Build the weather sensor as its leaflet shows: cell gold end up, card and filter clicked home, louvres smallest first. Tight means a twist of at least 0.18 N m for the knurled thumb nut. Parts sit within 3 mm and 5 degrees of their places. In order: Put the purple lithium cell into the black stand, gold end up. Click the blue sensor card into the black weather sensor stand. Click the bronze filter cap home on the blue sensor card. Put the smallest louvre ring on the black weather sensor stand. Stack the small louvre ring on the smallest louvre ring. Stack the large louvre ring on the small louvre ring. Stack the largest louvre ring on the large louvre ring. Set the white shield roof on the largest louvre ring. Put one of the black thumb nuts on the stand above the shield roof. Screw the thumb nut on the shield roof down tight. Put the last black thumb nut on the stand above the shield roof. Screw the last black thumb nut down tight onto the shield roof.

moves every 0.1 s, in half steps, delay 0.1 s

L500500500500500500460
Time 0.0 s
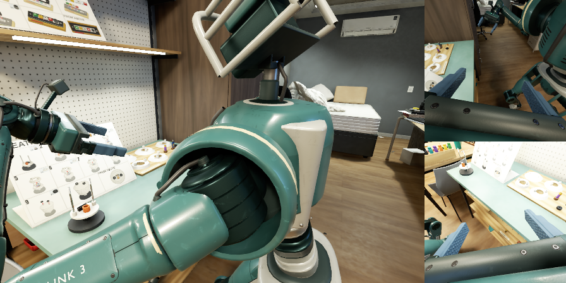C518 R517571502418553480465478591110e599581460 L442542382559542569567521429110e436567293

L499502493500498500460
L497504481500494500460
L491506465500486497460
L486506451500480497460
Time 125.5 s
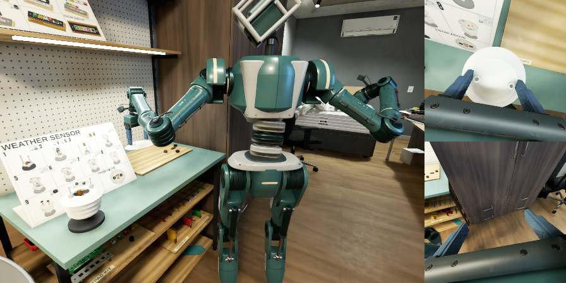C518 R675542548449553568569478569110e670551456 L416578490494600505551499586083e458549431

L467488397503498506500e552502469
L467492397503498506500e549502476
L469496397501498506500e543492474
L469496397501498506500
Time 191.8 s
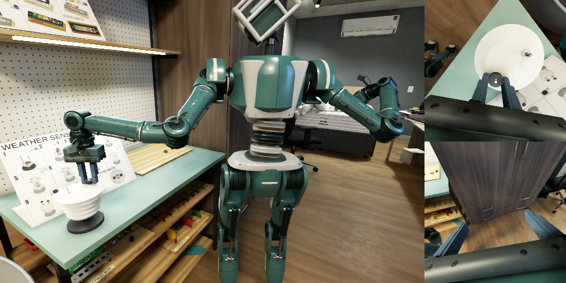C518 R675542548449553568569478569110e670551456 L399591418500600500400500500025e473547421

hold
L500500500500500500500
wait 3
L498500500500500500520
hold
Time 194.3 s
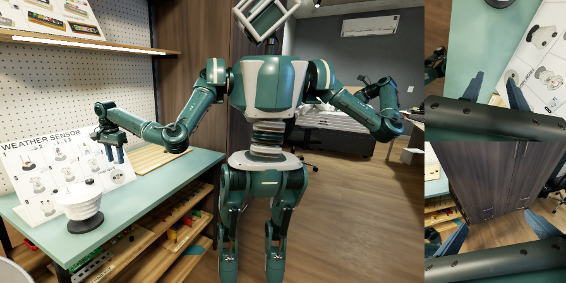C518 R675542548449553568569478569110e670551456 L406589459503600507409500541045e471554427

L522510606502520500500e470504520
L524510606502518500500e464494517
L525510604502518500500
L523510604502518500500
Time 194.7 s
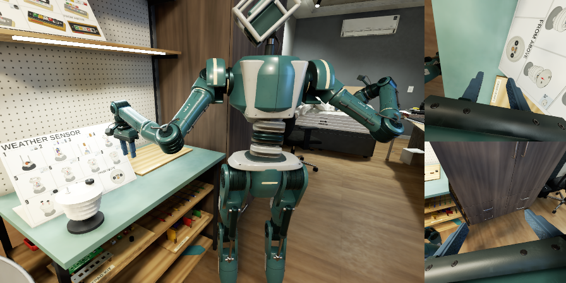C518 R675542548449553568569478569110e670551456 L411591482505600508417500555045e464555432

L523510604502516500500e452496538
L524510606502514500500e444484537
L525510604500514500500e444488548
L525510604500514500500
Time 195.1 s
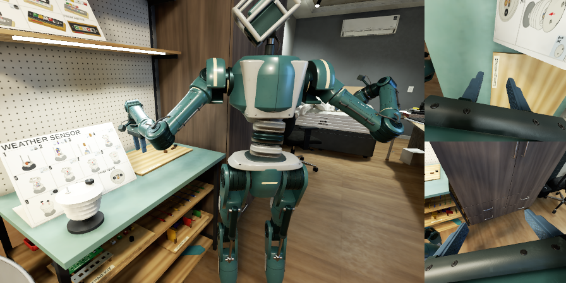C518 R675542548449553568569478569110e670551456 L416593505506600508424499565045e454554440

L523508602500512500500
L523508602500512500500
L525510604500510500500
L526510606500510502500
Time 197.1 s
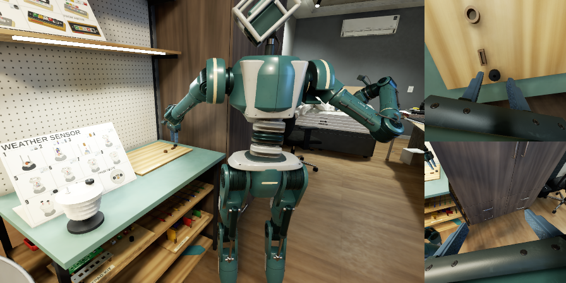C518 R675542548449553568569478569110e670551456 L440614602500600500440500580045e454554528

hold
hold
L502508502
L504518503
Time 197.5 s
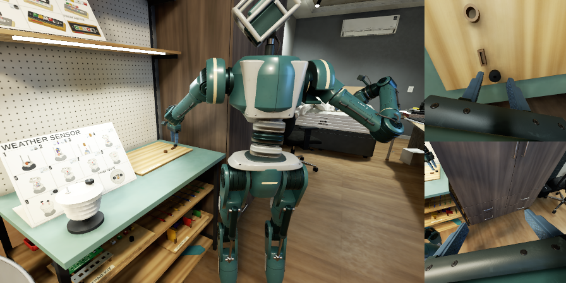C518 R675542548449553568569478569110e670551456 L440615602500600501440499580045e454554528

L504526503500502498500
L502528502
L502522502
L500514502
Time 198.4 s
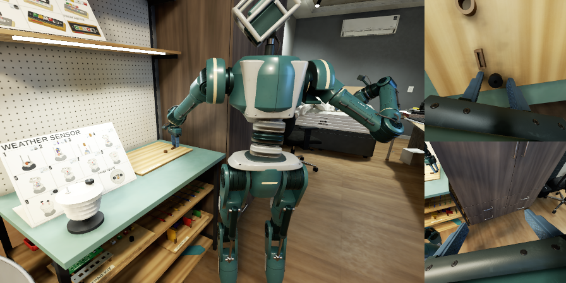C518 R675542548449553568569478569110e670551456 L441621603501600501441500581045e456555530

L500500500498500500460
L500500502500500500460
L500500500500500500463
hold
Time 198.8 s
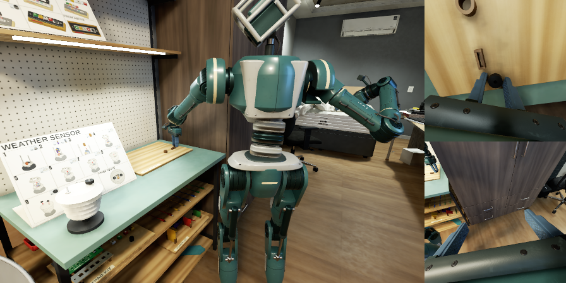C518 R675542548449553568569478569110e670551456 L441621603500600500441500581028e457555530

hold
hold
hold
L500486498
L498472496502500498500
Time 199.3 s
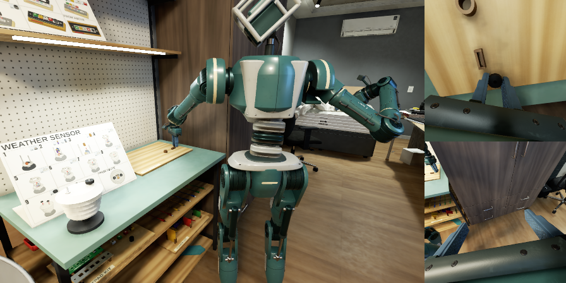C518 R675542548449553568569478569110e670551456 L441621603500600500441501581025e457555530

L494456485507498491500
L492446471512494484500
L486438451517492478500
L482432436521492473500e449510402
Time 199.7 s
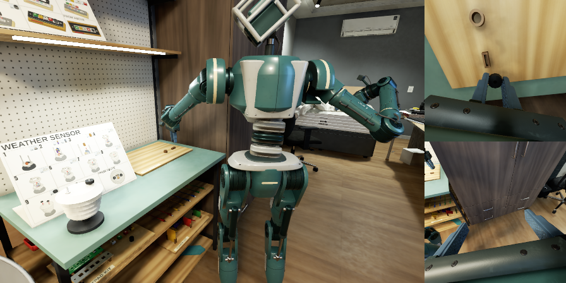C518 R675542548449553568569478569110e670551456 L440611598508599507438500579025e450555523

L476432426519494475500
L474436421517496478500
L471442415514498482500
L471446413508498487500e474486407
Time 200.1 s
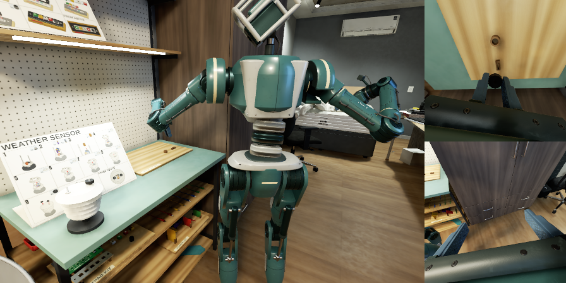C518 R675542548449553568569478569110e670551456 L434596581524595521435499576025e439556500

L468452409505498491500e483488415
L468456405503500496500e492490418
L468462405e500494425
L467466401498500500500e505494429
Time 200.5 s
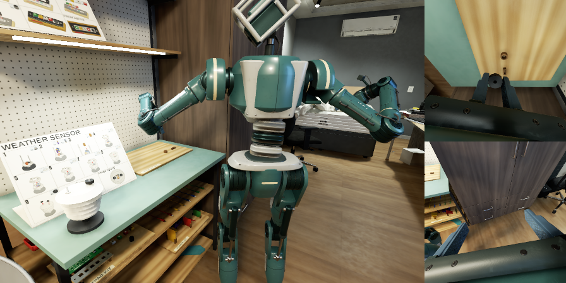C518 R675542548449553568569478569110e670551456 L427586561528592526434499575025e435553480

L467472397494498503500e502480421
L468474395494498503500e501466415
L468476395495498505500e507466416
L468482395495498505500e516476423
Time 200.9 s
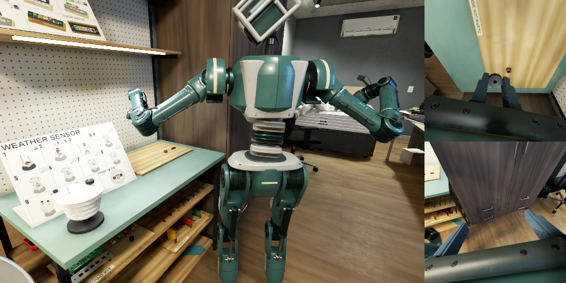C518 R675542548449553568569478569110e670551456 L420579539526594524434500575025e436549463

L470486395493496505500e526490434
L470488393493496505500
L470490391493494507500
L472492389493492507500
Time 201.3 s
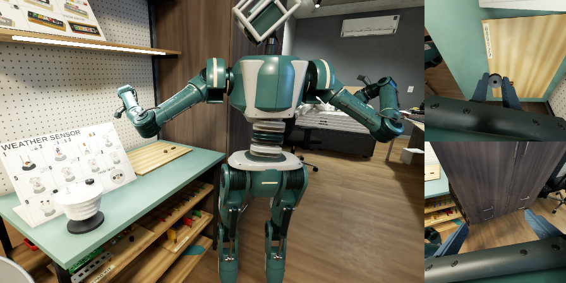C518 R675542548449553568569478569110e670551456 L413576516521596520432500573025e441546448

L473494386493492505500
L474496388493492505500
L474500388493492505500
L476500390493492505500
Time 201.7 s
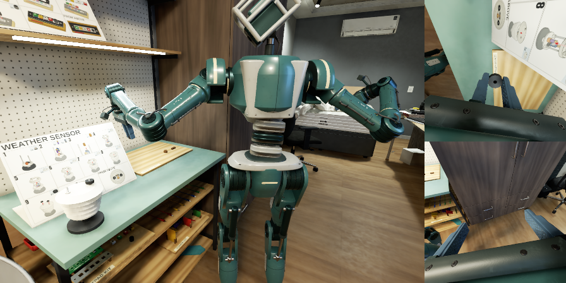C518 R675542548449553568569478569110e670551456 L407574492515597517427500569025e450546437

L478500390493490505500
L478500392493490507500
L476502390493490507500
L476504390495490505500e527494476
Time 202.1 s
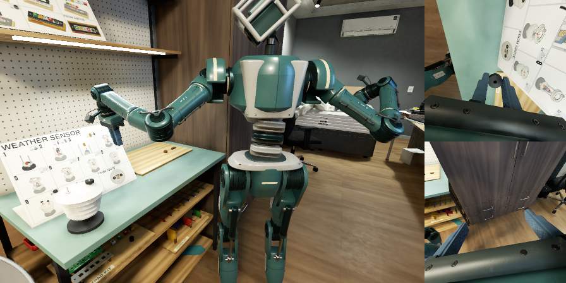C518 R675542548449553568569478569110e670551456 L402574468510599513423500564025e458543428

L478504392493490505500e524498483
L480506392493488505500
L480506392493488505500
L480508392493490505500
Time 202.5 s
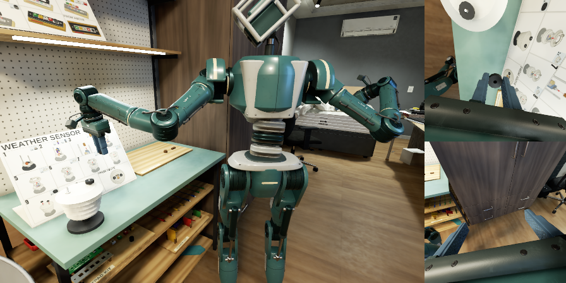C518 R675542548449553568569478569110e670551456 L397575444506599509418500557025e463541423

L478508392493490505500
L478512392493488505500e501482492
L481514396493488505500e494494501
L481516402492490503500e489496505
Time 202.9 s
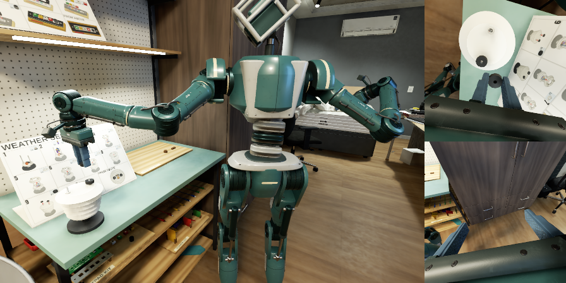C518 R675542548449553568569478569110e670551456 L392577420502600505413500550025e465536419

L484520419492492503500e485496506
L488520437494492503500e487498508
L493520461496496502500e491506509
L496520482e493510509
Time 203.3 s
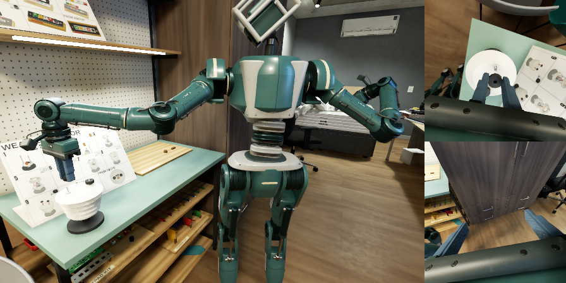C518 R675542548449553568569478569110e670551456 L390581404500600501410500544025e462535421

L498512496
hold
L498500502500498500500
L500500500
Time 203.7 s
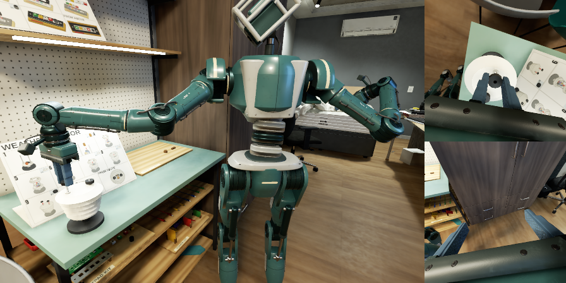C518 R675542548449553568569478569110e670551456 L389583403500600500410500544025e461536422

L500502500500500500500
L500502500
L498504502e497510506
Le495514509
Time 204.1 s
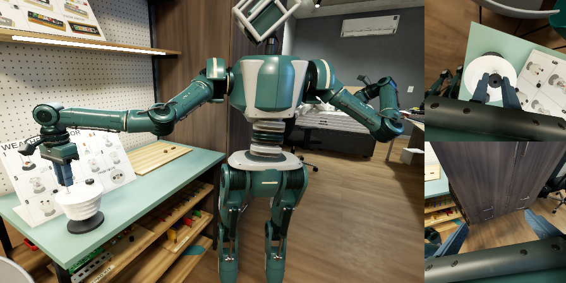C518 R675542548449553568569478569110e670551456 L389584403500600500410500544025e461536422

L500504500
L500506500
L500510500
L500512500
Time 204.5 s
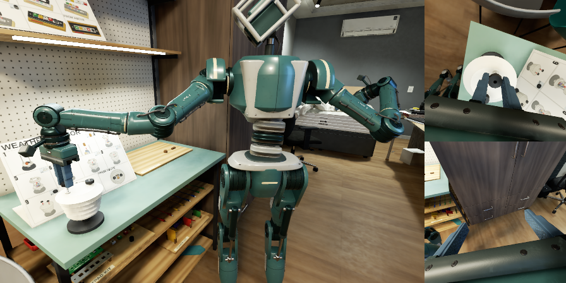C518 R675542548449553568569478569110e670551456 L389585403500600500410500544025e461538423

L500510500
L500510500
L500512500
L500512500
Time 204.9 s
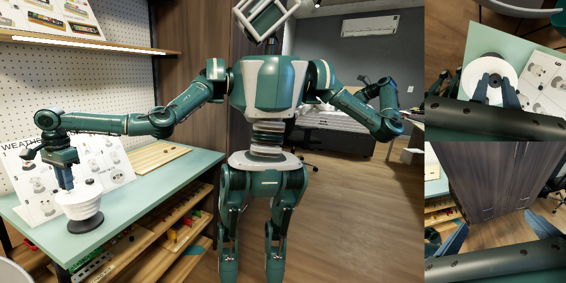C518 R675542548449553568569478569110e670551456 L389587403500600500410500544025e461539424

L500510500
L500510500
L500510500
hold
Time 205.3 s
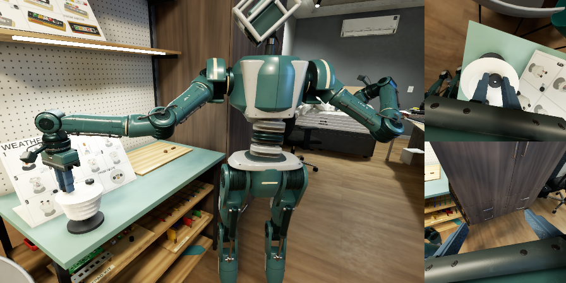C518 R675542548449553568569478569110e670551456 L389589403500600500410500544024e461540424

L498502500500500500500
hold
hold
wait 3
L500502500500504500500
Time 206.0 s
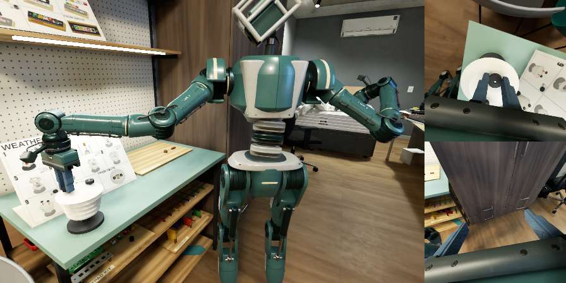C518 R675542548449553568569478569110e670551456 L389589403500600500410500545024e461540424

L500502500500516500500
L500502500500548500500
L500502502500582500500e500504502
L500502500500598500500
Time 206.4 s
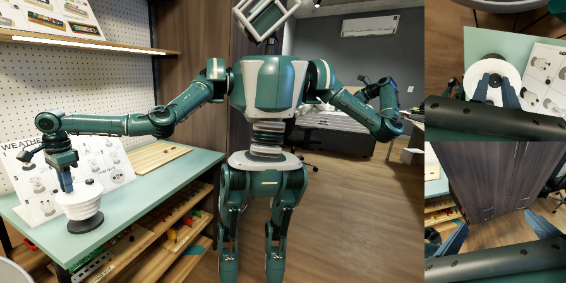C518 R675542548449553568569478569110e670551456 L389589403500600500425500566024e461539423

L500502502502600500500e499506504
L500502500502600500500
L500502500500600500500e500498498
L500502500500600500500e499506504
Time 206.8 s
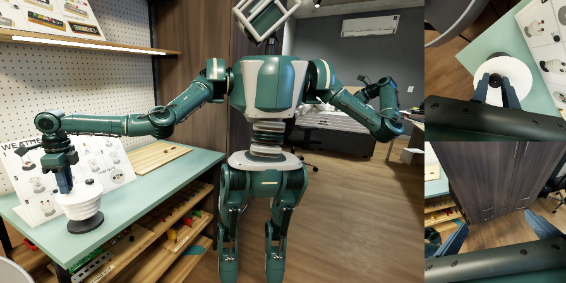C518 R675542548449553568569478569110e670551456 L389589403500600500490500600024e461539423

L500502500502600500500
L500502500500600500500e498504502
L500504500500600500500
L500502500500600500500e502498498
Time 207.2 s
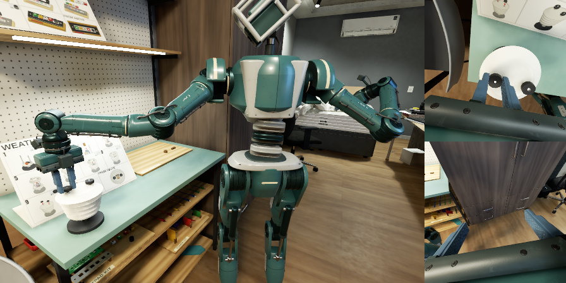C518 R675542548449553568569478569110e670551456 L389589403500600500561500579024e461539424

L500504500500600500500e498504502
L500504500500600500500
L500504500500600500500e498504502
L500504500500602500500e498506502
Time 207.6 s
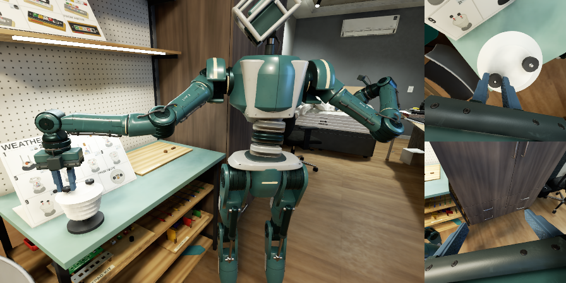C518 R675542548449553568569478569110e670551456 L389589403500600500599500515024e461539423

L500504500500602500500e502500498
L500504500500600500500e500502500
L500504500500600498500e498500502
L500504500500598500500
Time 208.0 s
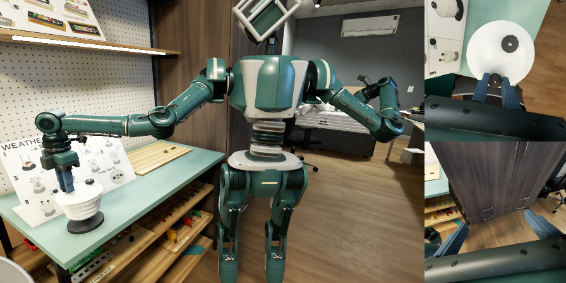C518 R675542548449553568569478569110e670551456 L389589403500600500582500442024e461539423

L500504500500592500500e503490492
L500504500500558498500
hold
hold
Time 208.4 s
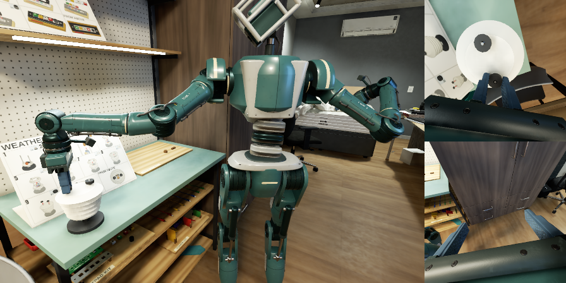C518 R675542548449553568569478569110e670551456 L389589403500600500541500409024e461537422

L500502500500500500500
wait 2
L500504500500494500511
L500504500500482500500
L498502500500444498500
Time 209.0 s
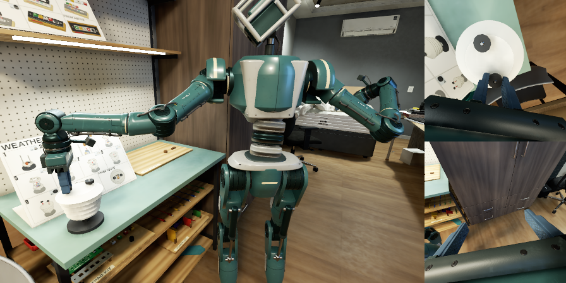C518 R675542548449553568569478569110e670551456 L389589403500600500541500409026e462537422

L498498500500408500500e493514511
L500498500500394500500
L502500500500392500500e496518513
L500500500500390500500
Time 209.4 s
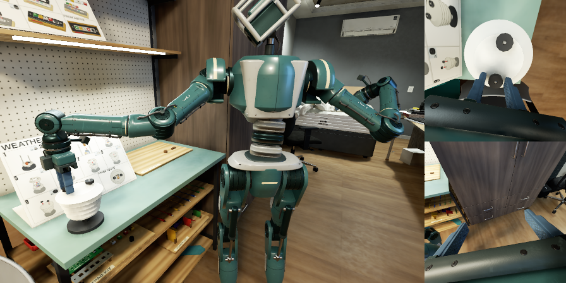C518 R675542548449553568569478569110e670551456 L389589403500600500585500447035e461540424

L500502502500390500500
L500500500500392500500e494518513
L498500500500392500500
L500500502500392500500e492518515
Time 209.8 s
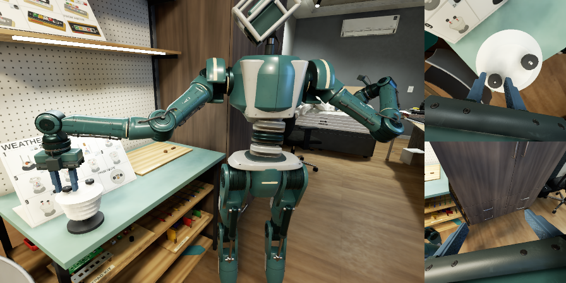C518 R675542548449553568569478569110e670551456 L389589403500600500596500527035e459543427

L500500500500392500500
L500500500500390500500
L500502500500390498500
L500500500500390498500e500498500
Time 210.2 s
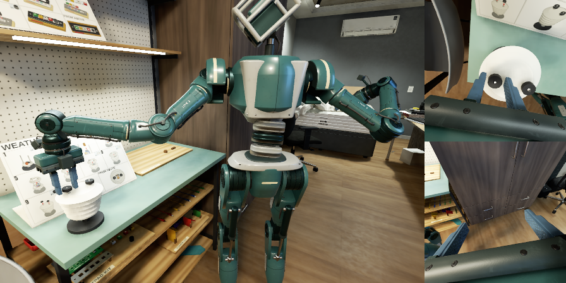C518 R675542548449553568569478569110e670551456 L389589403500600501545499589035e458546429

L500500500500392500500
L500500500498392500500e502500498
L500500500500390500500
L500500500500390500500e500500500
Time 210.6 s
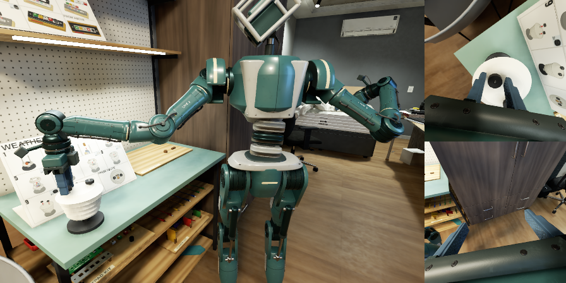C518 R675542548449553568569478569110e670551456 L389589403500600500465500594035e458546430

L500500502500390500500
L500500500500390498500e500500500
L500500500500390500500e501498496
L500500498500390500500
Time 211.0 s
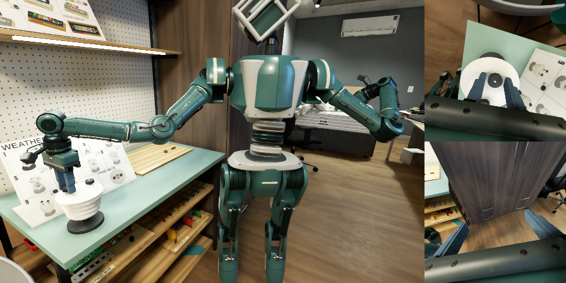C518 R675542548449553568569478569110e670551456 L389590403500600500407499537035e458547430

L500500500500392500500e500498498
L500500500500392498500e501494496
L500500500500390498500
L500500500500390500500e500500500
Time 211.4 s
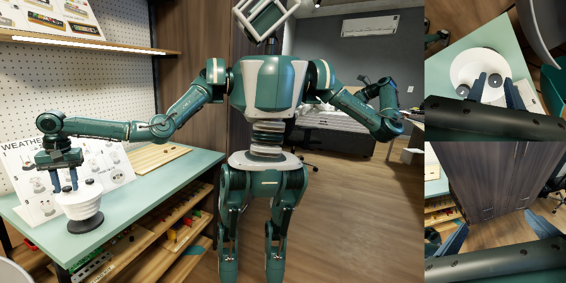C518 R675542548449553568569478569110e670551456 L389589403500600500410500457035e458546429

L500500500500392500500
L500500500500390500500
L500502502500396500500
L500500500500436500500
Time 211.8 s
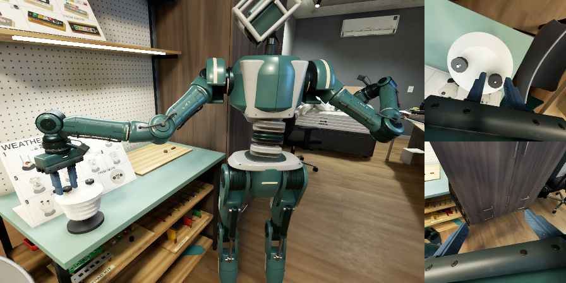C518 R675542548449553568569478569110e670551456 L389589403500600500471500404035e457547431

L500500500500478500500
hold
L500500500
L500500500500502500484
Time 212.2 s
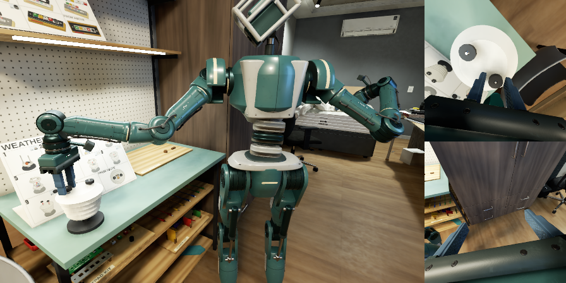C518 R675542548449553568569478569110e670551456 L389590403500600500500500400035e457548432

L500500500500506500500
L500500500500518500500
L500500500500550500500
L500500500500584500500e507490489
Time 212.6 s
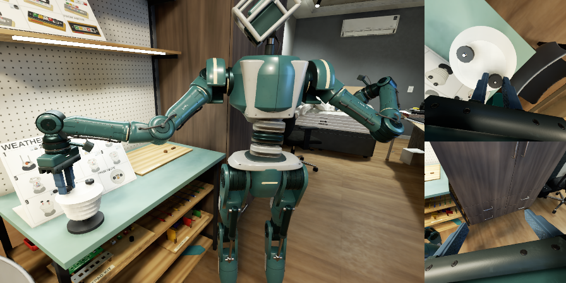C518 R675542548449553568569478569110e670551456 L389590403500600500488500401026e457548431

L500500500500600500500
L500500500500602500492
L500500500500602500500e508488485
L500500500500602500500
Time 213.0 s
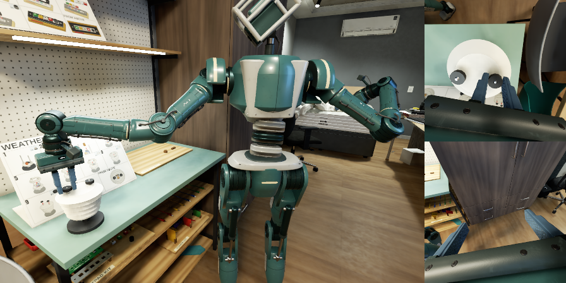C518 R675542548449553568569478569110e670551456 L389590403500600500424500435026e459545428

L500500500500602500500
L500500500500602500500e505486489
L500500500500602500500
L500500500500602500500
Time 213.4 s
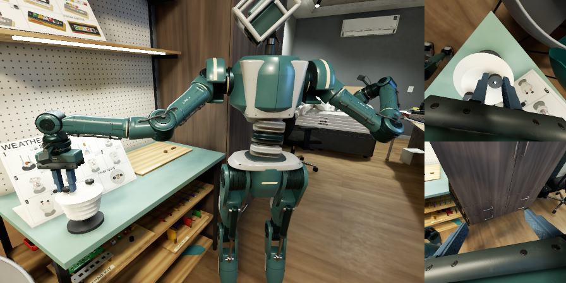C518 R675542548449553568569478569110e670551456 L389590403500600500400500506026e460542425

L500500500500602500500e503488492
L500500500500602500500e498500500
L500500500500602500500e498504502
L500500500500604500500
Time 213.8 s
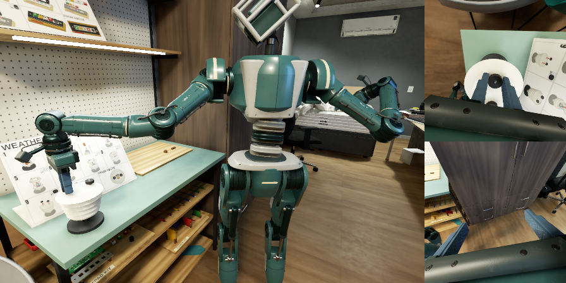C518 R675542548449553568569478569110e670551456 L389590403500600500433500574026e461540424

L500500500500602500500e498500500
L500500500500602500500
L500500500500602500500e496502502
L500500500500604500500
